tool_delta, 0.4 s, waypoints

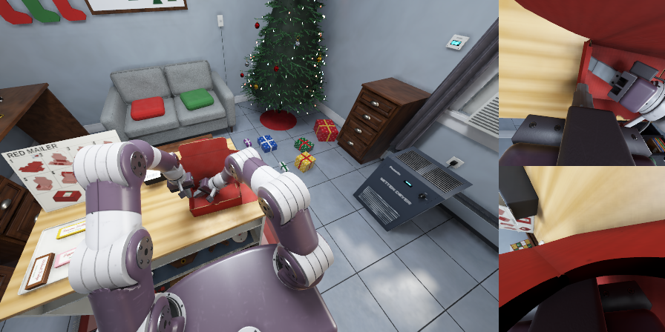R -271 735 440, -79 61 -5, 61 79 2, 0. L -279 661 399, 5 100 3, 96 -5 29, 0. Base. Head -21 49. Camera 1547, 0 76 65, 100 0 0

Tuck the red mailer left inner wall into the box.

R499506507498500501500 L497499519500499500500 B500500500
